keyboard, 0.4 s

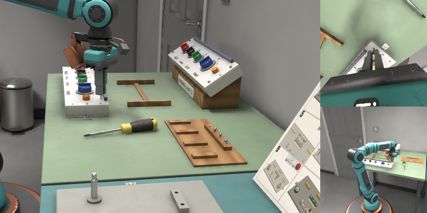R -156 370 1263, 0 100 0, -40 0 -92, 8. Base. Camera 448, 1 31 95, 100 -4 0

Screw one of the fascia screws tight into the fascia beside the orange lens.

> f5 l1 x8
